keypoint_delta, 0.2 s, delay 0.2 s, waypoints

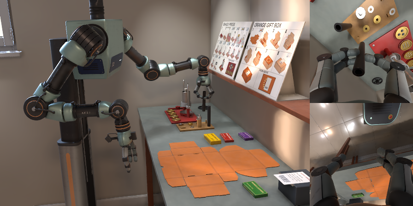R -122 565 1207, 14 99 -1, 12 0 99, 74, tips 0 -46 145, 12 45 147, -12 45 147. L 283 483 1914, 3 100 1, -85 2 52, 9, tips 0 14 129, 12 -12 130, -12 -13 131. Base. Camera 645, -1 25 97, 100 4 0

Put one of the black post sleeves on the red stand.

R500500500500500496502500505t500500500i500500500m500500500 L455405600515500491502499505t500496498i500504498m500506498 B499500500
